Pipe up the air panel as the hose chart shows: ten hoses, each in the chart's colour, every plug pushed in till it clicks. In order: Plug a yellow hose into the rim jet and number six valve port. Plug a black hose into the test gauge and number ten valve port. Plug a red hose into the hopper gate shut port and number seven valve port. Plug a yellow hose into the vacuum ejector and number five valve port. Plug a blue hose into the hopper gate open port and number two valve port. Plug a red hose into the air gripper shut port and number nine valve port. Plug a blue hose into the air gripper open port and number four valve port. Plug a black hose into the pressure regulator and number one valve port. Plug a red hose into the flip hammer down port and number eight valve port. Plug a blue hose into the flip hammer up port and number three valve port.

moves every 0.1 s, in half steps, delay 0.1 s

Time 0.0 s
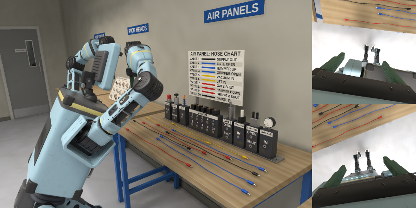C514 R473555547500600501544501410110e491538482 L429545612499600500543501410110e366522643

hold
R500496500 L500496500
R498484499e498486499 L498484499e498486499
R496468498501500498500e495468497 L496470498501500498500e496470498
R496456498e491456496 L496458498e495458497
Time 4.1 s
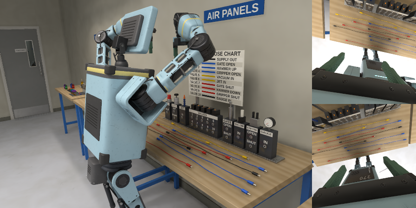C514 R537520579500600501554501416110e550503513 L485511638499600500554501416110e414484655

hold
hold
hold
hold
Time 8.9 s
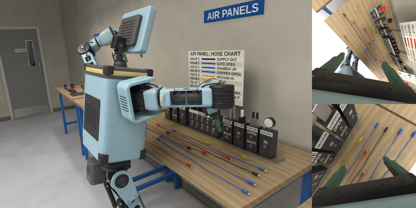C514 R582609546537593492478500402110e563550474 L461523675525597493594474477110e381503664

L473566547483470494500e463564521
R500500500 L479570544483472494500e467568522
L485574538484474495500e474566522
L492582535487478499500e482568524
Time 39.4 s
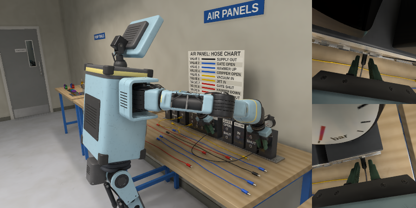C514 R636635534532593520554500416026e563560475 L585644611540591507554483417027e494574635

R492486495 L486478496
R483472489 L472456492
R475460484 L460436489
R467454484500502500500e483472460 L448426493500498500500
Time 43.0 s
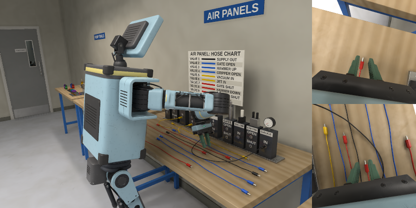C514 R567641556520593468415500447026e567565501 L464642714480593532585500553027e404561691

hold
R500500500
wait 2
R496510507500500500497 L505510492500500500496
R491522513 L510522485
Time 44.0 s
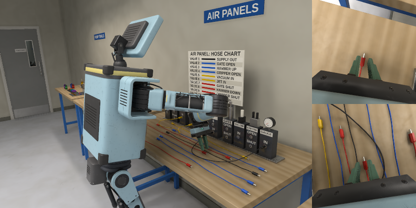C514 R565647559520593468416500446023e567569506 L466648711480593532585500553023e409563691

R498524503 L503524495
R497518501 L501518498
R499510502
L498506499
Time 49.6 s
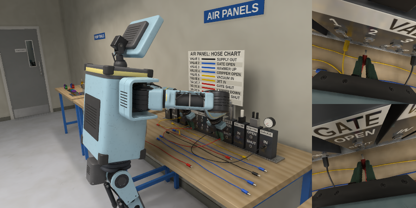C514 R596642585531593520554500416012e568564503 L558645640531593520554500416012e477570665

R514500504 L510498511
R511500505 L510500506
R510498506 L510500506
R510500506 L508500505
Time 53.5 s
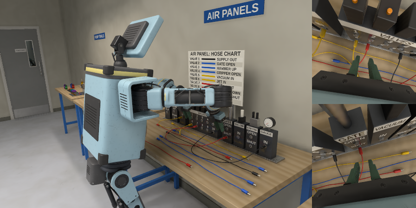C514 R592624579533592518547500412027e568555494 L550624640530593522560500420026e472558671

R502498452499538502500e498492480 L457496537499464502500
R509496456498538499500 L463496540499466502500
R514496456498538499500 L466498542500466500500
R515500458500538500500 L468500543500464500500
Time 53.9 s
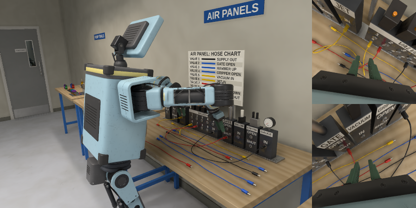C514 R592621568537593508521500402027e567553489 L540622647523593529578500438026e467556676

R519502462500538500500 L471502546500464500500
R523504465500538500500 L474504548500466500500
R524504466498538499500 L476504549502466501500
R527504465498538499500 L477504552502464501500
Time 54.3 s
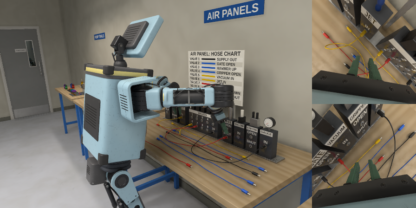C514 R596622560537593498493500400027e567553487 L534622657515593534592499460026e462556679

R529506469500538500500 L479504551500464500500
R531506470500538500500 L479506551500466500500
R531506470500538500500 L479506551500466500500
R531506470498538499500 L481506552500464500500
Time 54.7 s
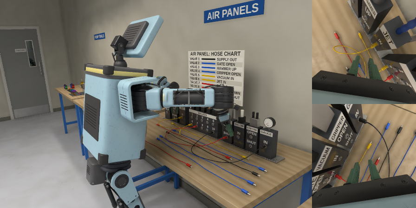C514 R602623553535593487464500407027e567554487 L529623668505593537599500486026e459557681

R531506470498538499500 L481506552500464500500
R531508470500538500500 L481508552500466500500
R531510470500538500500 L482512550500466500500
R531516470500538500500 L480518549500466500500
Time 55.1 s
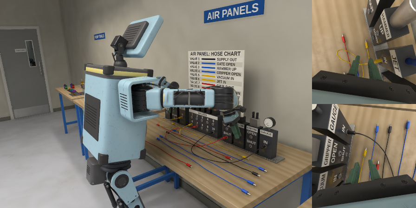C514 R609625546529593477439500421027e567556488 L525624679495593537599500513026e456559682

R529528469498536499500 L479532551500466500500
R528540471499536497500 L480546549500466500500
R522552473501530498500e501520517 L484558540500472500500
R515554481500522500500 L487560527500480500500
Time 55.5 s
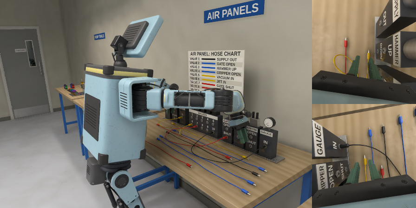C514 R615631539522593469419500441027e567560491 L521631690485593534592501538026e455562682

R509544487500514500500 L491550518501488498500
R504530493500508500500 L494536510500494500500
R502512497 L498516503
R500504500 L500504500
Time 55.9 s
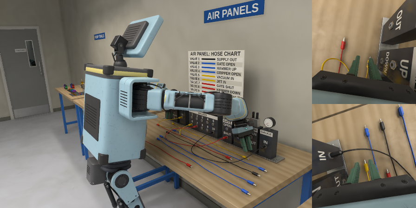C514 R617640536518593467412499452027e567564494 L519642695482593533588501548026e456568681

L500500500501500498500
R500500500
hold
hold
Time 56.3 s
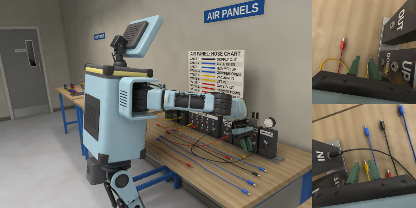C514 R617641536518593467412500452027e567564494 L518643695482593533588500548026e455568681

R499504502500500500496 L506502499502504497497
R497510505 L511506498504510493500
R494514510 L515512498505518489500
R492518512 L520516498507522485500
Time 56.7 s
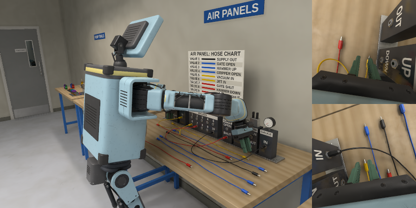C514 R617642537518593467412500452023e567564494 L520644695487593535590496544023e455568681

R492520512 L522518500508522484500
R494520513500498500500 L520518498505522484500
R495518511 L518516497504520486500
R495518508 L514516500503516488500
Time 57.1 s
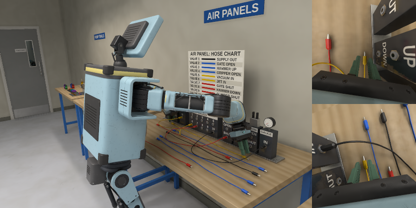C514 R616646540518593467413500451023e567567497 L525647694504591540595484528023e452570683

R497524505 L510522499503510492500
R499526502 L503526499
R500518500 L499520497499498502500
L497508498498494503500
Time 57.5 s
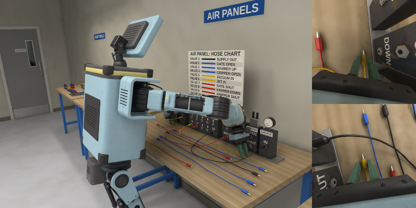C514 R615651540518593467413500451023e567569499 L526652694510591541595479522023e450572683

L494502494498492506500
L493502496498492506500
L495502497498490506500
L495502497497490508500
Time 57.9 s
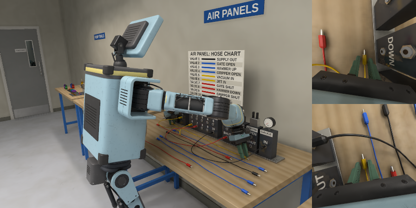C514 R615651540518593467413500451023e567570499 L525653693505591540595483528023e452573682

L493502496497492508500
R500500500 L492502497498492506500
L493502496498492506500
R500502500 L495502497496490507500
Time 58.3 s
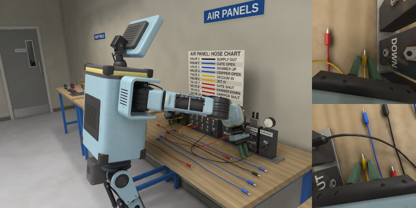C514 R615651540518593467413500451023e567570499 L524653692497592539593488534023e455573680

L495502497496490507500
R500502500 L495502497498492506500
R500502500 L495504497498492506500
L495504497497492505500
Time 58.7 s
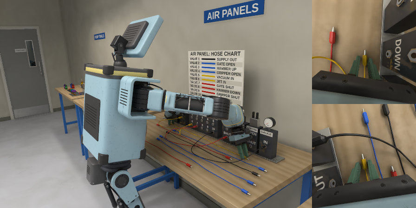C514 R615652540518593467413500451023e566570499 L523654692490592537591494541023e457574679

R500502500 L495502497497492505500
L493504496496492507500
R500504500 L495504497497492505500
L498504496500494504500
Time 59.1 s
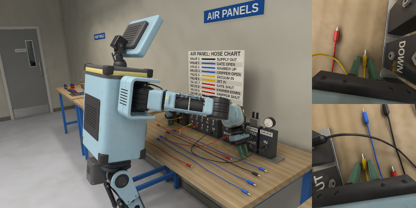C514 R615652540518593467413500451023e566570499 L522654691484593534589499546022e459574678

hold
L499504497499498502500
hold
R500504500500500500477 L499504497498500499478
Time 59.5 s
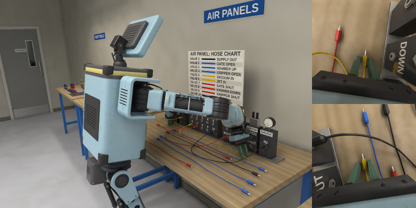C514 R615652540518593467413500451023e566570500 L521654691481593533587500549022e460574677

hold
hold
hold
hold
hold
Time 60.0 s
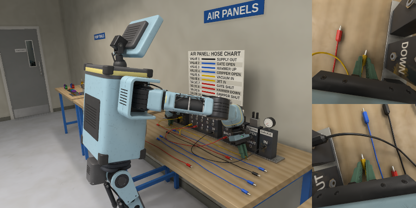C514 R615652541519593468413501451012e566570500 L521654691481593533587500549012e460575677

R490490494 L493488496
R478472486 L481470488
R469446478 L469442482
R458432473 L455428474e459454531
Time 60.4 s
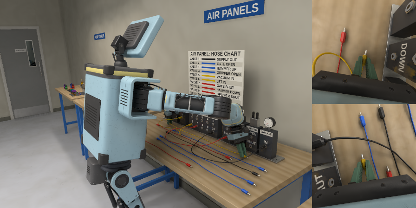C514 R612648539519593468413500451012e567568496 L518650689482593533588500548012e457573679

R448430467500498500500 L445424467501502503500
R441432462499496502500 L439426461501504503500
R435436456499494502500 L433432457499506502500
R430440453499490502500 L426438455499508502500
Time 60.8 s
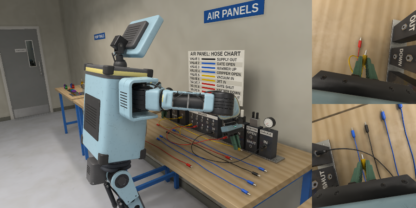C514 R600633531520593468414501449012e565560481 L507633681483593533589499546012e447564686

R425450450499488502500 L420448454499510502500
R422458448499486502500 L418456450501514503500
R418466446499484502500 L415466448501516503500
R417474445497482501500e461486430 L412474449501516503500
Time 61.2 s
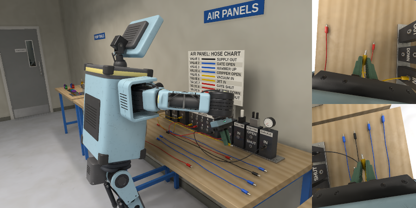C514 R584622521523593471420501440012e559555465 L490622670487593535593499537012e434558690

R416476442497480501500 L410476447501518503500
R420478447499480502500 L420480447499520502500
R441480470499474502500 L467482451500524500500e497488501
R468486494499468502500 L516484453500530500500
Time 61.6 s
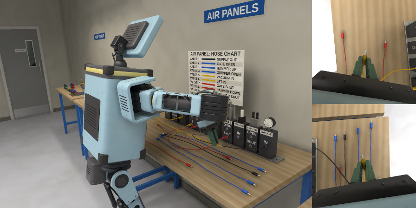C514 R566617510527593474430501428012e549554449 L472617659492593536597499524012e423557692

R496492521499466502500 L549490441501532498500
R512498536499464502500 L564496429500532496500e600488481
R523498546500464500500 L577498431500534496500e604476474
R530498550500464500500 L586498439499534494500e596480469
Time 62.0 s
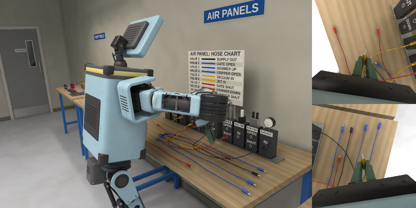C514 R566615515533593481451499413012e548554448 L483615646503592538600497500012e438555689

R532498554500464500500 L593498443498534496500e586490465
R532498554502464501500 L597498445498532496500
R532496554503464499500 L598496446499532494500
R532500551500464500500 L595500447499534494500
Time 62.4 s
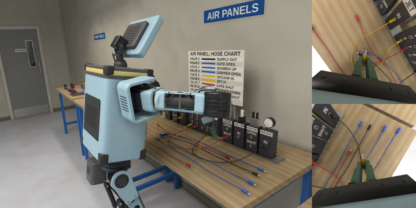C514 R573615526536593491477500403012e553553454 L504615633514593535597494475012e457552682

R532498551500464500500 L597498445497534493500
R532498554502466501500 L597498445496532495500
R532500554502466501500 L598498446496532495500
R532500551500464500500e514492526 L598498446496534495500
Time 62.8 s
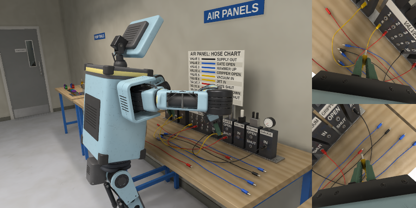C514 R580614538537593501503500400012e557552460 L525614621525592528587491452012e471552672

R532498551501464498500e513490527 L597496448496534495500
R532498554503464499500 L597496448496532495500
R533504552502466501500 L597502448496532495500
R535510553500466500500 L597508453496532495500
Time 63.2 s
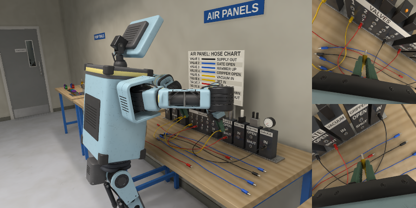C514 R587614550536593511530500405012e560551467 L546614610534592519573487433012e481553662

R538522552500470500500 L595518463496528495500
R542534550500474500500 L591528473498524496500
R543550544500480500500 L580540487498520496500
R540558537501486498500 L567548500498514499500
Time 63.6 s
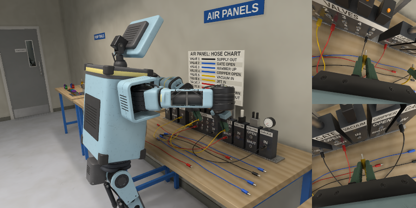C514 R596620561532593518550500413012e564553475 L566618601539592509557484420012e489556650

R536562530 L552550512498506499500
R529558521500498500500 L537546516499502497500
R520544513 L523538517
R513528509 L513524513500500500500
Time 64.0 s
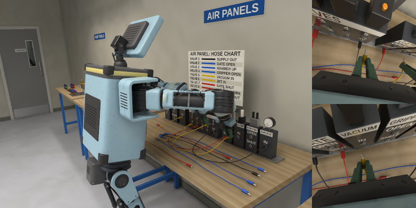C514 R603632567531593520554500416012e566558484 L577628603540591507553483417012e493563643

R507514504 L506512506
hold
hold
hold
hold
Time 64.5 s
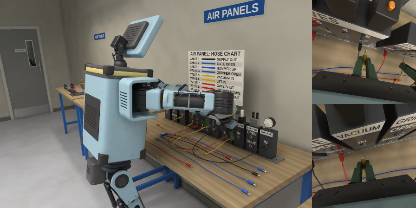C514 R604635568532593520554500416012e566560486 L578631604540591507553483417012e493565642

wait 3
R508498498 L505500510
R518498497e501492503 L510500521
R521498501 L512500522
R519500503 L511500519
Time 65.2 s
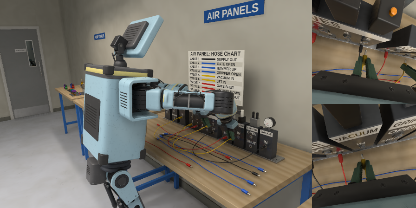C514 R606635567531593520554500416012e567560487 L579631606540591507553483417012e493565642

R515500502 L511500512
R511500505 L512498508
R510500506 L511498505
R510500506 L510500506
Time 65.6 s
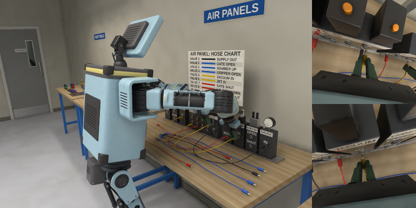C514 R610635568531593520554500416012e567560489 L581631610540591507553483417012e493565642

R508500505 L508500505
R508500505 L508500505
hold
hold
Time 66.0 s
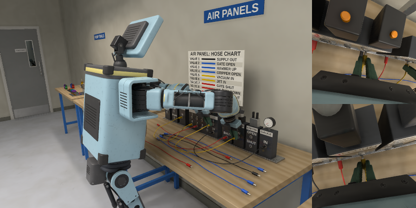C514 R611635569531593519554500416012e567560490 L583631610539592507553483417012e493566640

hold
R510500506 L512500508
R517498511 L517500511
R519498512 L519500512
